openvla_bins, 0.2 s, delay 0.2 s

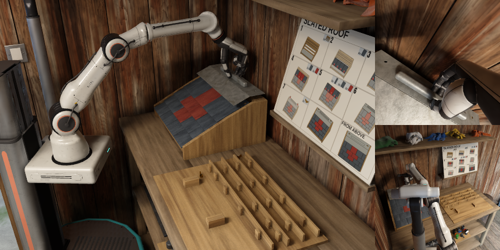R 216 -240 1895, 4 89 45, 95 -18 27, 16, tips 22 46 176, 34 84 178, 9 84 178, -14 61 80, -31 59 72. Base. Camera 928, -4 -89 -46

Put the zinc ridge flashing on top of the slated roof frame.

128 128 128 128 128 128 3 128 128 128 128 128 128 128 128 128 128 128 128 128 128 128 128 128 128
